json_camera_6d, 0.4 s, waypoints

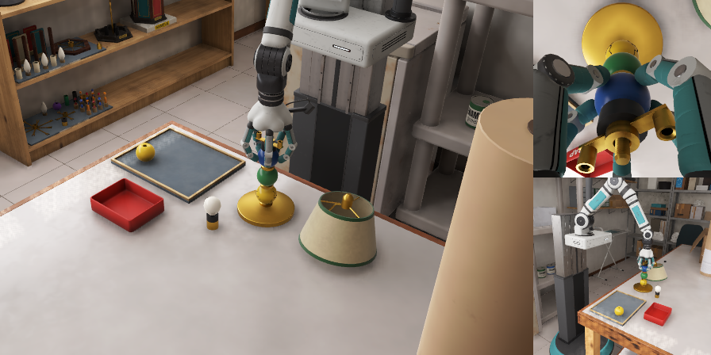R 4 -56 1552, -4 82 57, -60 44 -67, 47, tips 0 -32 146, 31 -10 146, 18 26 146, -18 25 146, -29 -10 146. Base. Camera 1005, 4 -82 -57
{"arm": {"position": [0.004, -0.056, 1.552], "rotation": [0.803, 0.365, -0.472, -0.595, 0.436, -0.675], "gripper": 0.047, "thumb": [0.000, -0.032, 0.146], "index": [0.031, -0.010, 0.146], "middle": [0.018, 0.026, 0.146], "ring": [-0.018, 0.025, 0.146], "little": [-0.029, -0.010, 0.146]}, "base": [0.000, 0.000, 0.000]}

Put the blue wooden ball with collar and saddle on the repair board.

{"arm": {"position": [0.005, -0.064, 1.547], "rotation": [0.803, 0.365, -0.472, -0.595, 0.436, -0.675], "gripper": 0.033, "thumb": [0.000, -0.014, 0.137], "index": [0.006, -0.002, 0.133], "middle": [0.004, 0.005, 0.133], "ring": [-0.004, 0.005, 0.134], "little": [-0.006, -0.002, 0.134]}, "base": [0.000, 0.000, 0.000]}
